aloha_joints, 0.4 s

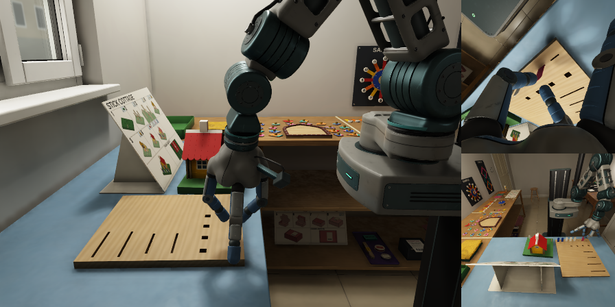R joints -83 65 24 124 16 28 6, 420 187 79, 11 -22 -97, 99 8 9, 13, tips 0 -16 157, 124 0 139, 0 16 157, -124 0 138. Torso joints 580. Base. Camera 376 774 382, 8 -95 -29, -100 -8 -1
[-1.451, 1.140, 0.426, 2.164, 0.274, 0.496, 0.100, 0.08, 0.000, -0.016, 0.157, 0.124, 0.000, 0.139, 0.000, 0.016, 0.157, -0.124, 0.000, 0.138, 0.580, 0.000, 0.000, 0.000]

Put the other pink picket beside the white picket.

[-1.460, 1.148, 0.469, 2.191, 0.268, 0.404, 0.118, 0.08, 0.000, -0.016, 0.157, 0.124, 0.000, 0.139, 0.000, 0.016, 0.157, -0.124, 0.000, 0.139, 0.580, 0.000, 0.000, 0.000]
